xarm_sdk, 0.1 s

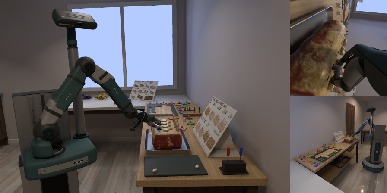R 56 634 127, 51 63 -59, -74 67 7, 4, tips 17 33 106, 18 59 107, 7 44 70. Base. Camera 1061 -60 559, -85 49 -19, 51 86 -3
arm.set_servo_cartesian([56.3, 634.0, 127.3, 173.3, 53.5, -137.5])
arm.set_gripper_position(34)
arm.move_thumb(17.2, 32.6, 106.0)
arm.move_index(18.3, 59.0, 107.3)
arm.move_middle(6.7, 43.9, 69.6)
base.move(0.0, 0.0, 0.0)

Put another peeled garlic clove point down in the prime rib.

arm.set_servo_cartesian([56.3, 634.3, 122.1, 173.3, 53.5, -137.5])
arm.set_gripper_position(23)
arm.move_thumb(17.0, 33.0, 105.6)
arm.move_index(18.3, 57.6, 106.6)
arm.move_middle(6.7, 43.9, 71.1)
